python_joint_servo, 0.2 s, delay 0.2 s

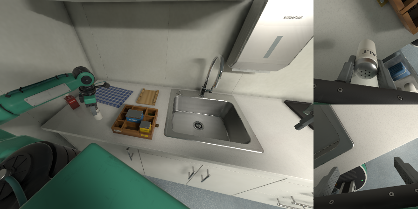R joints 104 58 -95 92 -82 97 -146, 611 -387 217, 0 0 -100, 0 -100 0, 110. L joints 104 105 -99 125 86 -105 -13, 317 558 129, -12 10 -99, -54 -84 -2, 41. Torso joints 670. Base. Camera 126 42 558, 64 36 -68, 49 -87 0
right.servo_j([1.824, 1.007, -1.653, 1.599, -1.431, 1.698, -2.546])
right.gripper.move(0.110)
left.servo_j([1.818, 1.839, -1.725, 2.177, 1.507, -1.826, -0.235])
left.gripper.move(0.041)
torso.move(0.670)
base.move(0.000, 0.000, 0.000)

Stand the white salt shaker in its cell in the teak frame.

right.servo_j([1.824, 1.008, -1.653, 1.600, -1.431, 1.698, -2.545])
left.servo_j([1.794, 1.655, -1.682, 2.271, 1.682, -1.809, 0.413])
left.gripper.move(0.001)
base.move(0.000, 0.000, -0.001)
